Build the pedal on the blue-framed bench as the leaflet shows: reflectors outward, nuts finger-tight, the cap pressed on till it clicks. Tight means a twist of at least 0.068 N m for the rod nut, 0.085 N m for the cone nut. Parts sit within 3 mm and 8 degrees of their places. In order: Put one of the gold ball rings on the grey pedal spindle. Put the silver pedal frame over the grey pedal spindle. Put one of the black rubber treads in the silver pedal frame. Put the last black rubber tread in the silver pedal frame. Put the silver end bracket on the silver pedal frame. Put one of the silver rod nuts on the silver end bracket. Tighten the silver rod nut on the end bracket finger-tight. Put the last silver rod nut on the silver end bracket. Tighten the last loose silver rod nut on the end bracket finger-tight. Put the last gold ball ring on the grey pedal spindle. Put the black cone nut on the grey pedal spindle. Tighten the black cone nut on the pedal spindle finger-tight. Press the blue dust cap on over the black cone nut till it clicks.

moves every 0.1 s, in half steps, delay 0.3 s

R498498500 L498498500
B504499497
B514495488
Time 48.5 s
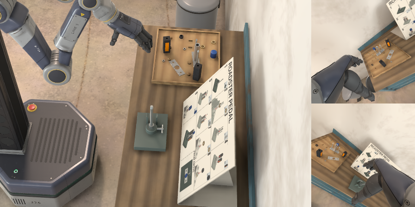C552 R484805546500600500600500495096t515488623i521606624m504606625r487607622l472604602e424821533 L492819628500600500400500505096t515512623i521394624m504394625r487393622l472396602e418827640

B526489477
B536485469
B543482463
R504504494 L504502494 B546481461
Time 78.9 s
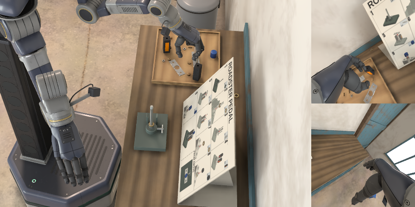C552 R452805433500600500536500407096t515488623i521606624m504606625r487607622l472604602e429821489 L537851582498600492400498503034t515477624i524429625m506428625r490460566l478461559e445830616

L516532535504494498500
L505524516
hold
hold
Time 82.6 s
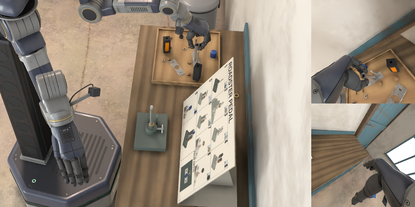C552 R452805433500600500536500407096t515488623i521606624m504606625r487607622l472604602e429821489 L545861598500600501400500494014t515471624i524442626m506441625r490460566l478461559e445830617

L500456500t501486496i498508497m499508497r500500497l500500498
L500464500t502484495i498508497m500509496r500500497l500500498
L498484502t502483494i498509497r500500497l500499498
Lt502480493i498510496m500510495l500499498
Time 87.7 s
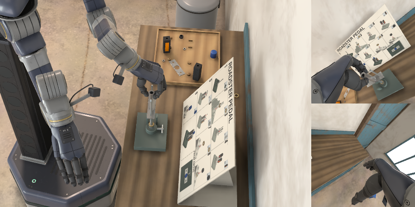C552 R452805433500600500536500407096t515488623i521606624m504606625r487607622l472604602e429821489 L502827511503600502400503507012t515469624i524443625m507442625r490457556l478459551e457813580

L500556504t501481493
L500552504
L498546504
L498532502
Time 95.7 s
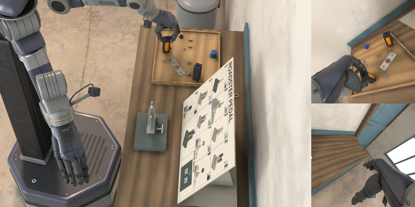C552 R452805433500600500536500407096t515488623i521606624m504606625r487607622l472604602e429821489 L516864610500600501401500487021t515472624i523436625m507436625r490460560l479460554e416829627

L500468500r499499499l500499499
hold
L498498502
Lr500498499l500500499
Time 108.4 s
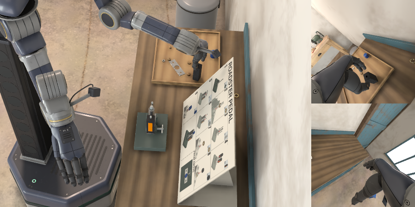C552 R452805433500600500536500407096t515488623i521606624m504606625r487607622l472604602e429821489 L544859575500600500458500409038t515480624i524427626m506427625r490459566l479461560e468816594

L500500502
hold
hold
hold
L498508502
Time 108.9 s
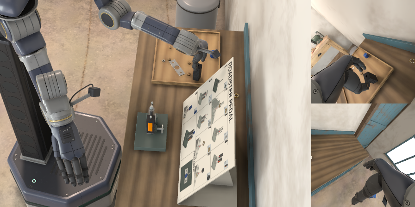C552 R452805433500600500536500407096t515488623i521606624m504606625r487607622l472604602e429821489 L544859575500600500458500409038t515480624i524427626m506427625r490459566l479461560e468816594

L498516502498502500500
L496518502
L498516502
hold
L498500502
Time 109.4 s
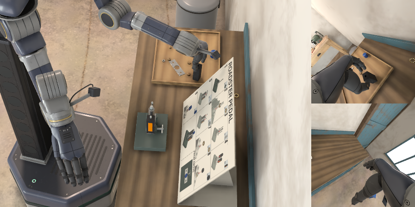C552 R452805433500600500536500407096t515488623i521606624m504606625r487607622l472604602e429821489 L545861575500600500458500409038t515480624i524427626m506427625r490459566l479461560e468817594

hold
hold
Lt500496500i500505500m500504500
Lm500505500
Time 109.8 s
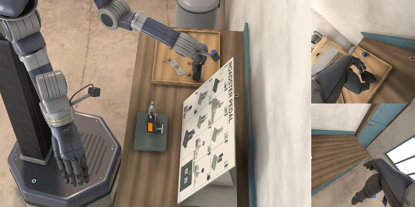C552 R452805433500600500536500407096t515488623i521606624m504606625r487607622l472604602e429821489 L544863575500600499457499409038t515480624i524427626m506427625r490459566l479461560e467817594

Lt500496500i500506500m500505500
Lt500496500i500506500m500505500
Li500506500m500505500
Lt500497500i500506500m500505500
Lt500501500i500501500m500505500
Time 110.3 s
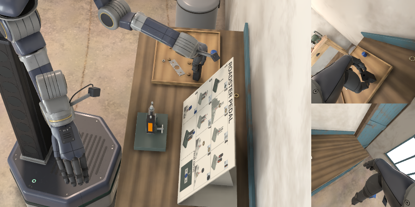C552 R452805433500600500536500407096t515488623i521606624m504606625r487607622l472604602e429821489 L544863575500600499457499409030t515477624i524432626m506431625r490459566l479461560e467817594

Lt500499500i500502499m500501500
L498500502t501491498i499505498m500503498r500500499l500500499
Lt502482495i499509497m499506497r500500497l500500497
Lt502477493i498511497m499509496
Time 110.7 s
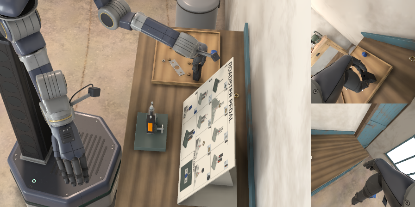C552 R452805433500600500536500407096t515488623i521606624m504606625r487607622l472604602e429821489 L544863575500600499458499409024t515476624i524437626m506436626r490459566l479461560e467817594

Lr500500497l501500497
Li498512496r500500497l501499498
Lt502480494l501499498
Lr500500497l500500498
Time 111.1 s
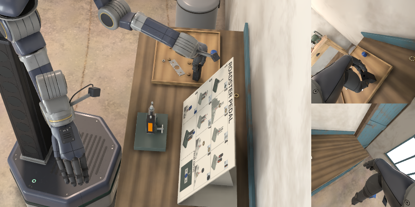C552 R452805433500600500536500407096t515488623i521606624m504606625r487607622l472604602e429821489 L544864575500600499457499409021t515473624i524438625m506437625r490459564l479461557e467817594

hold
L498494502r500499497l500500498
L498474502
L498456502
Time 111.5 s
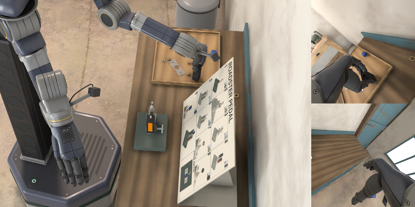C552 R452805433500600500536500407096t515488623i521606624m504606625r487607622l472604602e429821489 L544864575500600499457499409021t515473624i524438625m506437625r490460561l479460555e467817594

L500468502r499499498l500499498
hold
L498498502
L498498502
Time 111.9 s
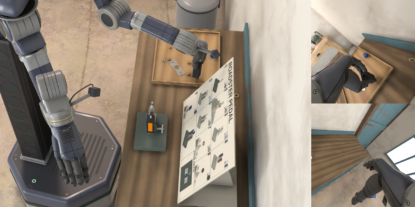C552 R452805433500600500536500407096t515488623i521606624m504606625r487607622l472604602e429821489 L544858574500600499457499409021t515473624i524438625m506437625r490459558l479460553e468817594

L496496500500502498500
L485486485500512498500
L472476465500522500500
L461468454500528500500
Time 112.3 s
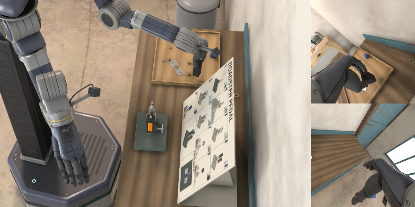C552 R452805433500600500536500407096t515488623i521606624m504606625r487607622l472604602e429821489 L544857574500600499457500410021t515473624i524438625m506437625r490458556l478459551e467817594

L457466446498534500500
L455464444498536500500
L457462446500534500500
L457462444500534500500
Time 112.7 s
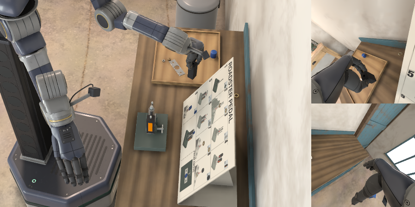C552 R452805433500600500536500407096t515488623i521606624m504606625r487607622l472604602e429821489 L538852566501600499442500419021t515473624i524438625m506437625r490458556l478459551e464819594

L457462444498536502500
L457464444498536502500
L457464444498534500500
L457462446498534500500
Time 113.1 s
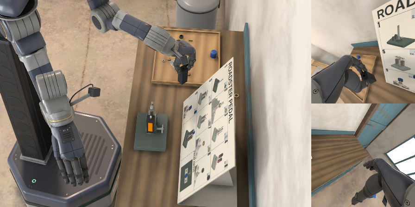C552 R452805433500600500536500407096t515488623i521606624m504606625r487607622l472604602e429821489 L528844553500600499422499438021t515473624i524438625m506437625r490458556l478459551e460820594

L455462446500534500500
L455462444500534500500
L457462444498536500500
L457462444498536500500
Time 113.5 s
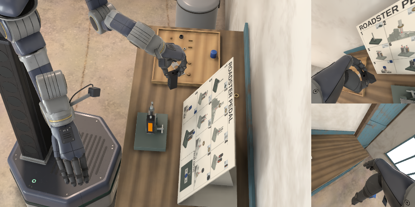C552 R452805433500600500536500407096t515488623i521606624m504606625r487607622l472604602e429821489 L519836540500600498408499461021t515473624i524438625m506437625r490458556l478459551e458820591

L457464446498534500500
L459472450498532502500
L466482458498528502500
L478506473500518500500
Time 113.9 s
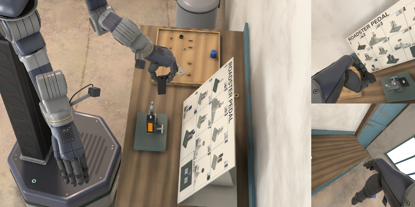C552 R452805433500600500536500407096t515488623i521606624m504606625r487607622l472604602e429821489 L508827525499600498400499491021t515473624i524438625m506437625r490458556l478459551e458817586

L489524489
L496520500498502500500
L498506502
hold
